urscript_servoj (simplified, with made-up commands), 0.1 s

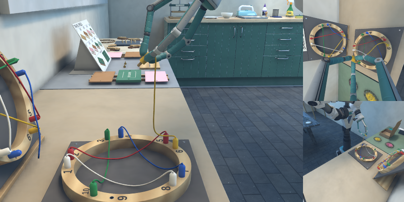R joints 149 50 -113 134 -95 75 108, 496 -139 1036, 64 0 -77, -70 42 -58, 9, tips 0 -12 198, 10 6 198, -8 4 198. Torso joints 243. Base. Camera 506 465 1145, -2 -95 -32, -100 3 0
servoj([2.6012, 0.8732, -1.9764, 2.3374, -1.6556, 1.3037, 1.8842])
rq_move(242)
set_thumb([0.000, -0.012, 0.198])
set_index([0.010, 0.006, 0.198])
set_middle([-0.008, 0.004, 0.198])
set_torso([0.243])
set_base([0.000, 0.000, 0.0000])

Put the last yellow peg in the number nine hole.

servoj([2.4795, 0.6767, -1.9691, 2.1263, -1.5524, 1.2501, 1.6221])
rq_move(255)
set_thumb([0.000, -0.002, 0.195])
set_index([-0.008, -0.004, 0.191])
set_middle([0.008, -0.004, 0.192])
